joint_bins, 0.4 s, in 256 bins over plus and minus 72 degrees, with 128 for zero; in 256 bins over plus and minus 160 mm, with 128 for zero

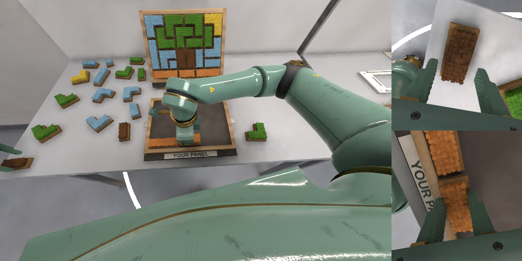R joints 80 20 -87 119 -147 117 -23, 358 -32 51, 0 1 -100, 99 -17 0, 29. L joints 83 82 -89 83 116 -89 110, 423 575 34, -1 0 -100, 99 -10 -1, 50. Torso joints 289. Base. Head -14 61. Camera 149 -15 478, 47 -11 -88, -24 -97 0

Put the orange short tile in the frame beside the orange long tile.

129 128 124 127 130 123 131 0 127 128 128 127 127 130 127 116 127 128 128 128 128 128
